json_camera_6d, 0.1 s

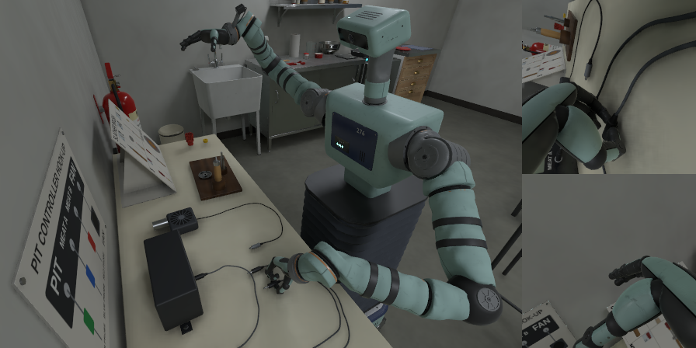R -187 -377 789, -31 77 -55, -95 -22 22, 81, tips 13 -10 103, 18 89 104, 3 90 105. L 29 290 690, -41 85 33, 44 50 -74, 2, tips 14 -28 89, 16 -48 90, 5 -36 60. Base. Camera 625, 0 -83 -56
{"right": {"position": [-0.187, -0.377, 0.789], "rotation": [-0.044, -0.592, -0.805, -0.951, -0.223, 0.215], "gripper": 0.081, "thumb": [0.013, -0.010, 0.103], "index": [0.018, 0.089, 0.104], "middle": [0.003, 0.090, 0.105]}, "left": {"position": [0.029, 0.290, 0.690], "rotation": [0.798, 0.156, 0.582, 0.444, 0.501, -0.743], "gripper": 0.002, "thumb": [0.014, -0.028, 0.089], "index": [0.016, -0.048, 0.090], "middle": [0.005, -0.036, 0.060]}, "base": [0.000, 0.000, 0.000]}

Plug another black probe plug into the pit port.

{"right": {"position": [-0.187, -0.377, 0.789], "rotation": [-0.043, -0.592, -0.805, -0.951, -0.223, 0.215], "gripper": 0.081, "thumb": [0.013, -0.010, 0.103], "index": [0.018, 0.089, 0.104], "middle": [0.003, 0.090, 0.105]}, "left": {"position": [0.029, 0.292, 0.690], "rotation": [0.799, 0.155, 0.580, 0.444, 0.499, -0.744], "gripper": 0.000, "thumb": [0.015, -0.034, 0.087], "index": [0.017, -0.042, 0.088], "middle": [0.005, -0.036, 0.057]}, "base": [0.000, 0.000, 0.000]}
